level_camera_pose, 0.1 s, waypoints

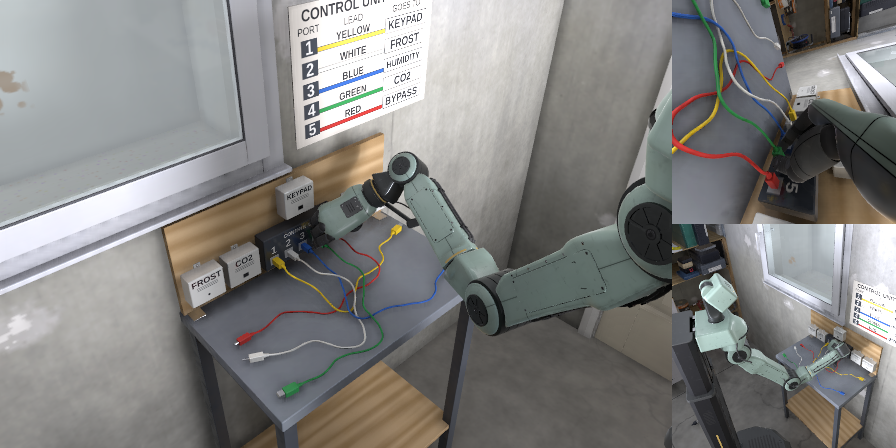R -39 765 1024, -43 77 46, -76 -3 -65, 0, tips 21 43 148, 23 71 149, 8 54 77, -13 52 68. Base. Camera 834, -1 58 82, 100 1 0
R490691506457577546424497435000t500500500i500500500m500500500r500500500 B500500500

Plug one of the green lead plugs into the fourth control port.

R489692508457577547424497435000t503533485i505468484m500500499r500500499 B500500501
